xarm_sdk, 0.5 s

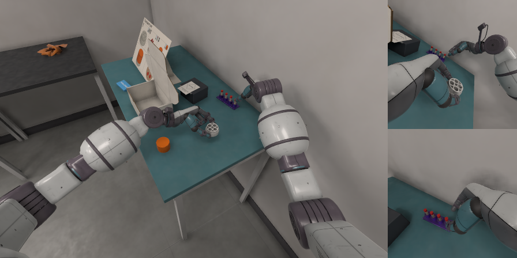R 901 -134 88, 31 47 -82, 83 -56 0, 20, tips 21 30 154, 23 86 155, 9 54 93. L 660 9 91, -22 -84 -50, -97 25 1, 32, tips 22 -22 153, 22 -92 154, 9 -56 78. Base. Head 7 48. Camera 133 10 676, 66 9 -75, 13 -99 0
right.set_servo_cartesian([901.3, -134.3, 87.6, -179.7, -34.7, 55.9])
right.set_gripper_position(141)
right.move_thumb(21.2, 30.1, 153.5)
right.move_index(22.7, 86.1, 154.6)
right.move_middle(8.7, 54.4, 93.2)
left.set_servo_cartesian([660.4, 9.4, 90.7, 179.4, -60.0, -104.1])
left.set_gripper_position(228)
left.move_thumb(21.7, -21.7, 153.2)
left.move_index(21.6, -92.2, 154.5)
left.move_middle(8.7, -55.9, 78.2)
base.move(0.0, 0.0, 0.0)
head.move(7.5, 48.4)

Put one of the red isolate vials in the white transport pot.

right.set_servo_cartesian([906.1, -128.2, 75.3, -179.7, -34.7, 50.8])
right.set_gripper_position(97)
right.move_thumb(21.2, 35.1, 153.5)
right.move_index(22.7, 82.1, 154.6)
right.move_middle(8.7, 54.4, 93.3)
left.set_servo_cartesian([660.1, 9.4, 89.6, 179.2, -60.0, -104.0])
left.set_gripper_position(118)
left.move_thumb(24.6, -56.1, 144.1)
left.move_index(27.2, -57.6, 144.7)
left.move_middle(8.7, -55.9, 78.1)
head.move(7.4, 48.4)
